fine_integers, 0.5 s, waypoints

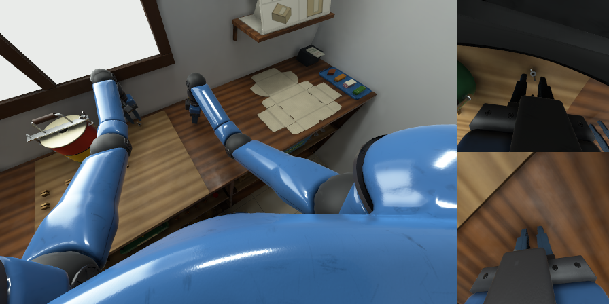R 669 15 37, 6 20 -98, 98 -20 1, 20. L 726 307 61, 1 0 -100, 34 -94 0, 26. Base. Camera 94 -17 653, 48 -13 -87, -25 -97 0
66936,1533,3715,-23257,-19050,-2632,1987,72556,30740,6136,30939,5369,93,2625,0,0,0

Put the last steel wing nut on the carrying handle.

66946,1527,3694,-23256,-19048,-2633,1987,72648,30610,2546,30163,8536,-83,2625,1,0,-2
